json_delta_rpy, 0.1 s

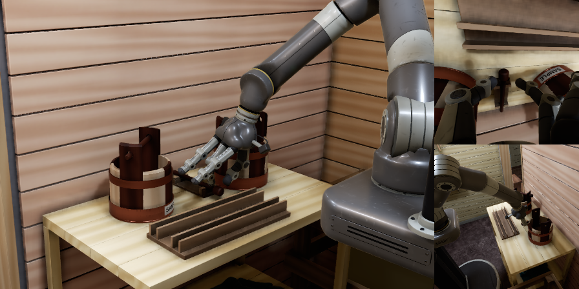R 603 -54 63, 25 23 -94, 2 97 24, 38, tips 0 -32 176, 30 125 157, 0 29 178, -30 118 162. Base. Camera -373 1008 630, 65 -69 -31, -73 -69 2

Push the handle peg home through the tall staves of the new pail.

{"arm": {"position": {"x": 0.7, "y": 0.3, "z": -8.6}}}
